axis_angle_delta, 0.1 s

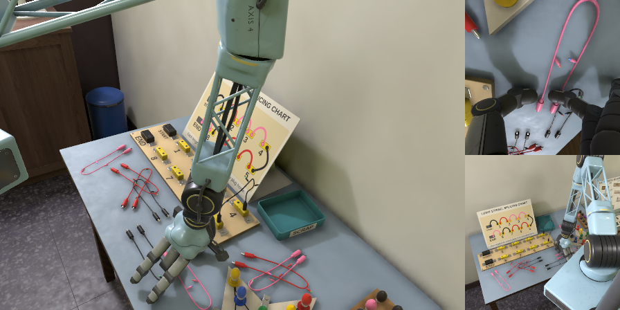R 399 -242 4, -1 18 -98, -98 20 5, 17, tips 0 -21 157, 30 125 157, 0 20 160, -30 125 157. Base. Camera -15 -559 751, 70 36 -61, 52 -85 9

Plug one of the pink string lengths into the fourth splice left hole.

position: -0.1 0.0 -0.2; rotation: 0.43 0.80 -0.42 0.2; gripper: 1.7; thumb: 0.0 0.0 0.1; middle: 0.0 -0.2 0.0; ring: 0.0 0.0 0.0
base: 0.0 0.0 0.0
